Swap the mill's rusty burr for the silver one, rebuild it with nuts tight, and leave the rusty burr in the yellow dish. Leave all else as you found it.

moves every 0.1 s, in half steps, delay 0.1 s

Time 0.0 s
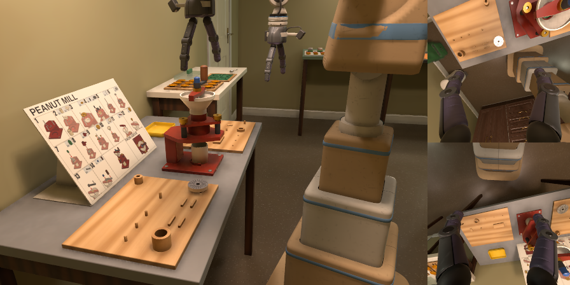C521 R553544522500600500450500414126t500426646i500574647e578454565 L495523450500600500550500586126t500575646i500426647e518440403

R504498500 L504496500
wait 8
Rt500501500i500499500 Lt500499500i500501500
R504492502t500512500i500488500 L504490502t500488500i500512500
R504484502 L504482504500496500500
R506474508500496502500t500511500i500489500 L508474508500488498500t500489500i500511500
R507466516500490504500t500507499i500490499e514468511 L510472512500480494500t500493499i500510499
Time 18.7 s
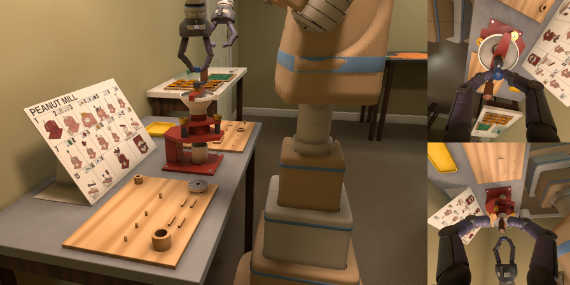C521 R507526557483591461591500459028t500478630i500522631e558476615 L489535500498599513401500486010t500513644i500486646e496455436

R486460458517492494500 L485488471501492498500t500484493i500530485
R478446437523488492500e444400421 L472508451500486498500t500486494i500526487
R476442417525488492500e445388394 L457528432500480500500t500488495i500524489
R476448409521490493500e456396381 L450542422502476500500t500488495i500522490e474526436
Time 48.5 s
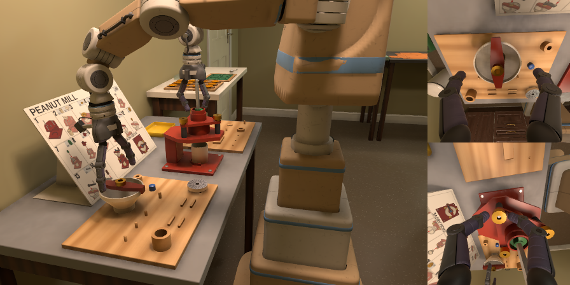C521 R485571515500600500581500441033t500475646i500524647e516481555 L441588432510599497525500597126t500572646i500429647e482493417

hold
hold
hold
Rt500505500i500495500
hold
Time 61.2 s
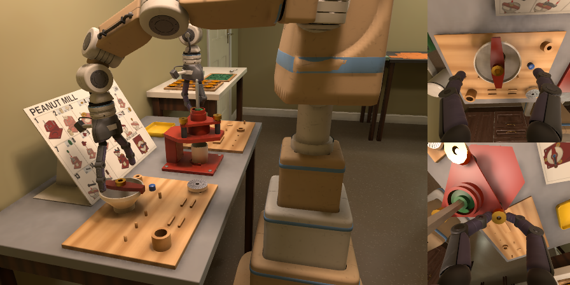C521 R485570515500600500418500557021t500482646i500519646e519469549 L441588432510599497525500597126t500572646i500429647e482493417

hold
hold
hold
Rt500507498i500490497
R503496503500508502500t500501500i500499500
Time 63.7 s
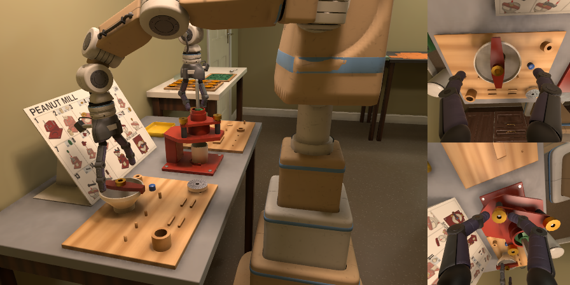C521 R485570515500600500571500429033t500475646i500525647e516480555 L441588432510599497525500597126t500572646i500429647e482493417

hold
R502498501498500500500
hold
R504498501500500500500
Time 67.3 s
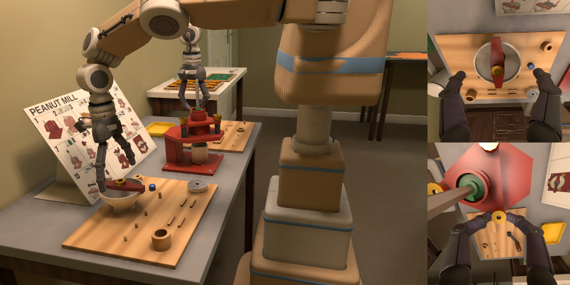C521 R485570515500600500409500541021t500481646i500519646e520467548 L441588432510599497525500597126t500572646i500429647e482493417

R502496501500550500500t500497500i500503500
R502498501500578500500t500496500i500504500
R502498501500600500500
R504498501500608500500
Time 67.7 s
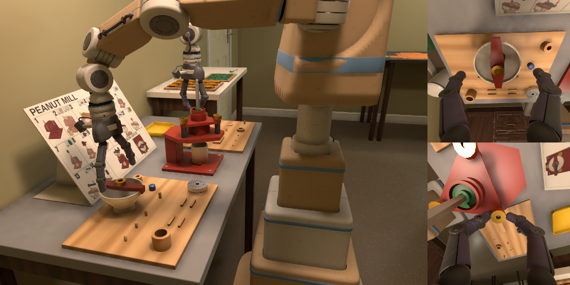C521 R485570515500600500435500576028t500477646i500522646e519471550 L441588432510599497525500597126t500572646i500429647e482493417

R504498501500612500500
R504498501500614502500t500499500i500501500
R504498501500612502500
R504498501500612500500t500499500
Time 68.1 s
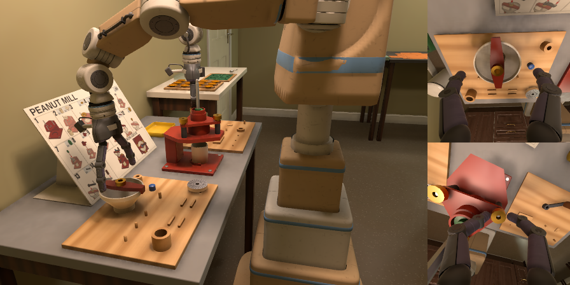C521 R485570515500600500512500599031t500476646i500523646e517476553 L441588432510599497525500597126t500572646i500429647e482493417

R502498501500614500500i500501500
R503498503500610500500
R505498503500612500500e498510500
R504498501500614500500
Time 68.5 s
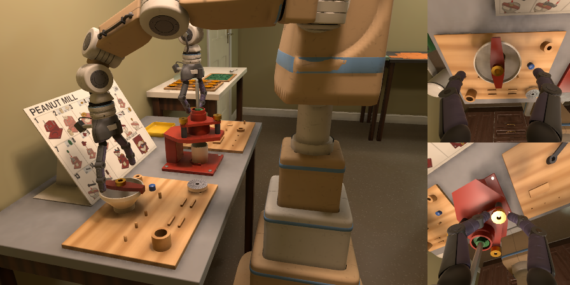C521 R485570516500600500588500548033t500475646i500524647e516480555 L441588432510599497525500597126t500572646i500429647e482493417

R504496499500612500500e499504496
R502498501500612500500e501494496
R502496501500612500500
R504498501500610500500e500502498
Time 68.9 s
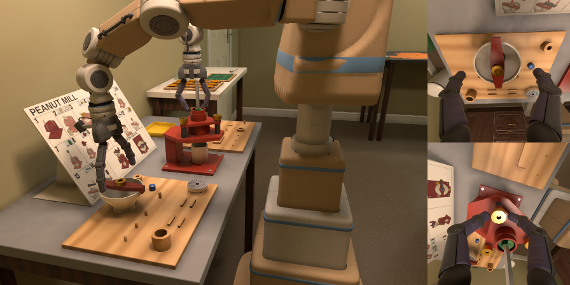C521 R485570515500600500595500467033t500475646i500524647e516480555 L441588432510599497525500597126t500572646i500429647e482493417

R503498503500602500500
R502498501500566500500e500502498
R504498501500524500500
hold
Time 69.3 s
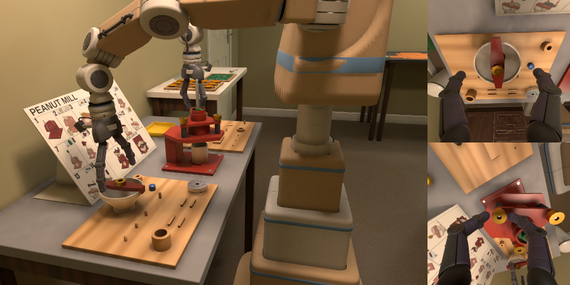C521 R485570515500600500568500427033t500475646i500524647e516480555 L441588432510599497525500597126t500572646i500429647e482493417

hold
R503498503500498500500t500505500i500495500
hold
R502498501500498500500t500505500
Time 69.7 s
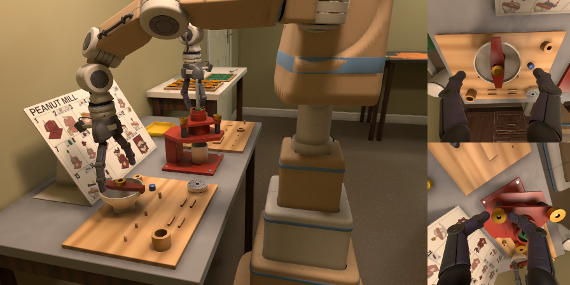C521 R485570516500600500568500427029t500477646i500523647e516480555 L441588432510599497525500597126t500572646i500429647e482493417

R504498501500494500500t500505500i500498500
R504498501500474500500t500501500
R502498501500450500500t500506498i500490497
R504496501500422500500t500511495i500482493
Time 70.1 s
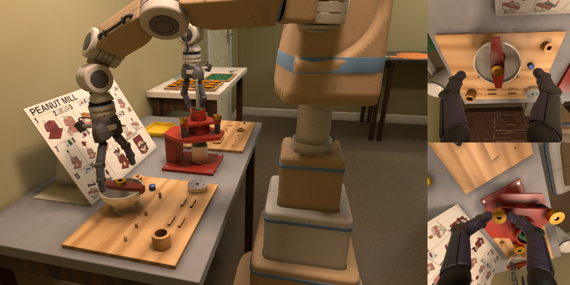C521 R485570516500600500577500436024t500480647i500521647e517479554 L441588432510599497525500597126t500572646i500429647e482493417

R504496501500400500500t500514494i500479491
R502496501498390500500i500480492
R502496501498388500500t500515494i500480492e507470486
R504496501500388500500t500514495
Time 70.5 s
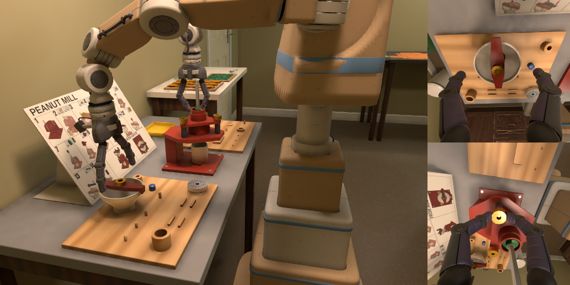C521 R485570515500600500600500505020t500482646i500519646e518474552 L441588432510599497525500597126t500572646i500429647e482493417

R504494501500388502500
R503496503500386500500e502492493
R503496503500388500500e500502498
R502496501500388500500e500502500
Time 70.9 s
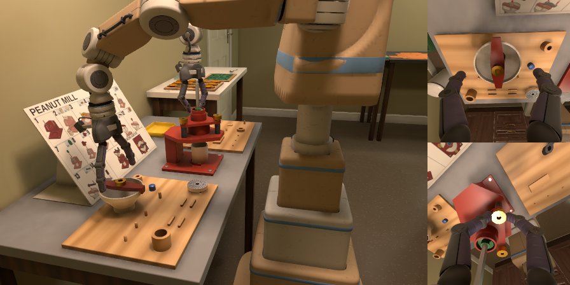C521 R485570515500600500556500583020t500482646i500518646e518471550 L441588432510599497525500597126t500572646i500429647e482493417

R503496503498386500500e500500500
R503496503500388500500e500500500
R503496503500388500500e498506500
R502496501500388500500
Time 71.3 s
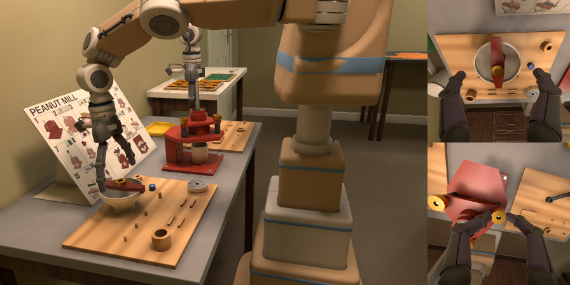C521 R485570515500600500486500599020t500481646i500518646e518471550 L441588432510599497525500597126t500572646i500429647e482493417

R502496501500388500500
R502496501500388502500
R502496501500396502500
R503496503500434500500
